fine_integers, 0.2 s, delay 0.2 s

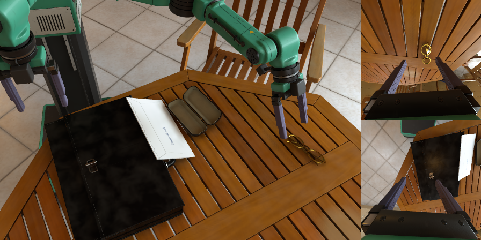R 475 69 980, 0 0 -100, 0 100 0, 80. L 498 669 806, 47 19 -86, -52 85 -9, 80. Camera 1025 280 1556, -62 10 -78, 16 99 0
47481,6862,97977,17,-31407,30,8000,49780,66870,80618,-7371,25075,696,8000

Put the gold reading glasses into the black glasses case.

47461,6829,97956,11,-31409,18,8000,50755,69212,80416,-7193,24587,2162,8000
